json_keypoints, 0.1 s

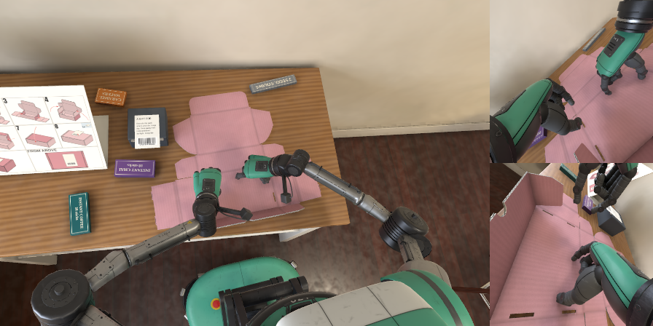R 471 -34 16, 2 0 -100, 35 94 1, 52, tips 15 -1 124, 15 89 125, 6 44 66, -10 42 58, -22 41 53. L 460 100 101, 18 -5 -98, -95 25 -19, 17, tips 16 -23 125, 17 -67 124, 6 -44 71, -10 -40 63, -21 -40 57. Base. Camera 203 191 1105, 28 -19 -94, -23 -97 13
{"right": {"points": [468.6, -34.9, 136.3, 458.8, -68.4, 15.9, 484.0, -0.4, 16.8], "thumb": [14.9, -0.8, 123.9], "index": [14.6, 89.1, 125.4], "middle": [6.2, 44.1, 65.6], "ring": [-10.2, 41.6, 58.3], "little": [-21.9, 40.9, 52.8]}, "left": {"points": [438.2, 105.7, 219.1, 441.9, 104.2, 97.7, 477.2, 94.8, 104.6], "thumb": [15.8, -23.1, 124.6], "index": [16.6, -67.0, 124.4], "middle": [6.2, -43.5, 71.3], "ring": [-9.9, -40.1, 63.5], "little": [-21.1, -39.8, 56.6]}, "base": [0.0, 0.0, 0.000]}

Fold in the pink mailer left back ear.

{"right": {"points": [467.1, -39.3, 115.3, 458.9, -65.8, -4.9, 478.8, -11.8, -4.4], "thumb": [14.8, 7.8, 124.9], "index": [15.4, 84.0, 126.0], "middle": [6.2, 44.1, 65.4], "ring": [-10.6, 41.9, 58.0], "little": [-21.6, 40.8, 52.8]}, "left": {"points": [460.7, 121.5, 209.0, 459.0, 122.4, 86.8, 500.6, 103.5, 94.9], "thumb": [14.8, -3.1, 123.6], "index": [14.6, -88.0, 121.4], "middle": [6.2, -43.5, 74.3], "ring": [-9.9, -40.1, 66.5], "little": [-21.1, -38.8, 59.6]}}
